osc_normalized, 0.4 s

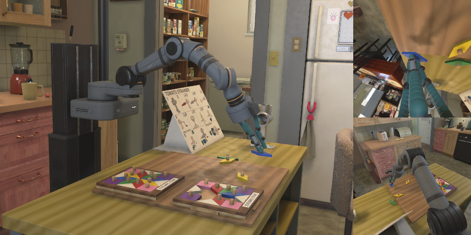R 798 -25 910, 41 31 -86, -70 -49 -52, 13. Base. Camera 1115 -1438 1256, -42 89 -17, 90 43 3

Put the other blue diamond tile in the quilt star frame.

[0.000, 0.000, 0.000, 0.000, 0.000, 0.000, 1.00, 0.000, -0.113, 0.000]
